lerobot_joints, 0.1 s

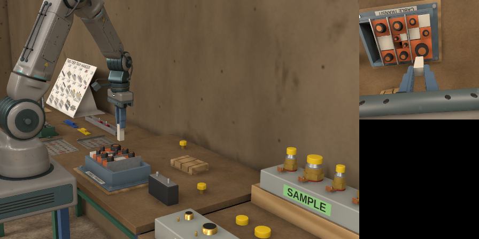R joints -2 21 23 120 -12 41 34, 450 159 169, 1 0 -100, 1 100 0, 18. Torso joints 574. Base. Camera -293 -1347 629, 53 81 -26, 84 -55 1
{"j1.pos": -2.4, "j2.pos": 20.6, "j3.pos": 23.0, "j4.pos": 119.7, "j5.pos": -11.8, "j6.pos": 41.5, "j7.pos": 33.7, "grip.pos": 17, "t1.pos": 574.4, "forward.pos": 0.0, "left.pos": 0.0, "turn_left.pos": 0.0}

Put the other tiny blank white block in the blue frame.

{"j1.pos": 2.7, "j2.pos": 16.0, "j3.pos": 23.3, "j4.pos": 126.4, "j5.pos": -9.9, "j6.pos": 39.2, "j7.pos": 27.2, "grip.pos": 0, "t1.pos": 574.3, "forward.pos": 0.0, "left.pos": 0.0, "turn_left.pos": 0.0}
